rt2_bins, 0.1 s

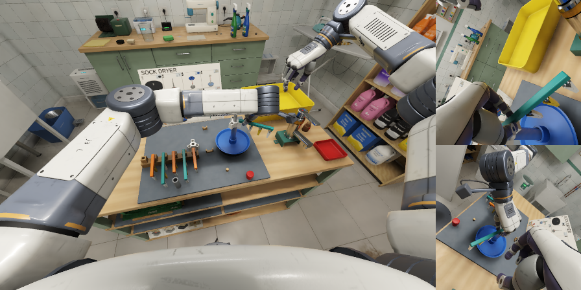R 616 -292 312, 0 0 -100, -17 99 0, 15, tips 15 26 124, 15 68 126, 7 44 74, -10 40 66, -22 39 59. L 580 -133 184, 16 28 -95, -95 30 -7, 0, tips 15 -36 123, 17 -57 125, 7 -45 63, -10 -43 56, -22 -42 51. Camera 125 -3 596, 63 -2 -78, -4 -100 0

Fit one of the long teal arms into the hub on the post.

0 128 128 128 128 128 128 217 128 128 128 128 128 128 128 128 128 128 128 128 128 128 128 128 128 128 128 128 128 247 128 130 128 127 126 128 128 128 128 128 128 128 128 128 128
